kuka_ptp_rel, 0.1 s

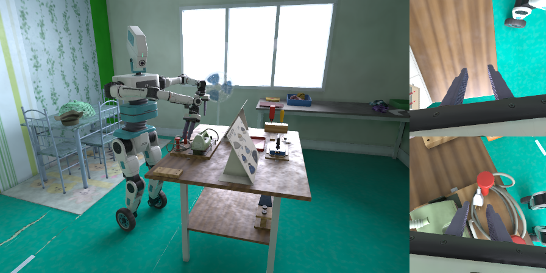R joints 90 -16 -113 39 -90 99 157, 536 -43 109, 0 -49 -87, -97 21 -12, 40. L joints 84 95 -86 118 -90 89 -49, 325 451 147, -1 0 -100, -95 -31 1, 46. Torso joints 389. Base. Camera 1569 -1360 679, -53 79 -32, 83 56 0

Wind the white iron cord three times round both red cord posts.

R: PTP_REL {A1 -0.70, A2 0.44, A3 -0.04, A4 -0.29, A5 -0.02, A6 -0.68, A7 0.03}
R: GRIP(36.6)
